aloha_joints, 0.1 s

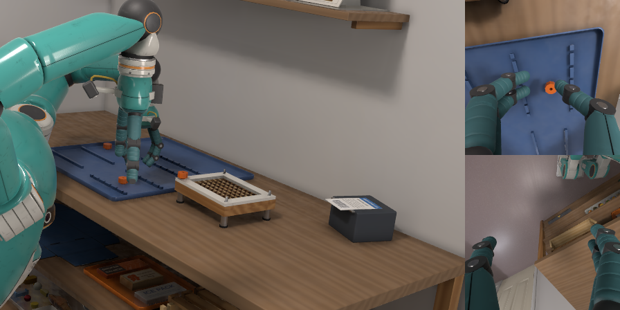R joints 67 143 2 108 -31 109 122, 292 -329 270, 0 0 -100, 0 100 0, 126, tips 0 -75 146, 12 74 147, -12 74 147. L joints 109 109 -52 128 -64 99 -109, 376 327 79, 0 1 -100, -94 -34 0, 34, tips 0 26 145, 12 -25 147, -12 -25 146. Torso joints 306. Base. Camera 177 -1576 637, 22 94 -26, 97 -20 11
[1.896, 1.894, -0.903, 2.232, -1.115, 1.725, -1.906, 0.27, 0.000, 0.026, 0.145, 0.012, -0.025, 0.147, -0.012, -0.025, 0.146, 1.172, 2.489, 0.035, 1.881, -0.548, 1.896, 2.125, 1.00, 0.000, -0.075, 0.146, 0.012, 0.074, 0.147, -0.012, 0.074, 0.147, 0.306, 0.000, 0.000, 0.000]

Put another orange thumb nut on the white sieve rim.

[1.847, 2.050, -0.924, 2.301, -1.093, 1.645, -1.753, 0.27, 0.000, 0.026, 0.145, 0.012, -0.025, 0.147, -0.012, -0.025, 0.146, 1.170, 2.489, 0.036, 1.881, -0.549, 1.895, 2.125, 1.00, 0.000, -0.075, 0.146, 0.012, 0.074, 0.147, -0.012, 0.074, 0.147, 0.306, 0.000, 0.000, 0.000]
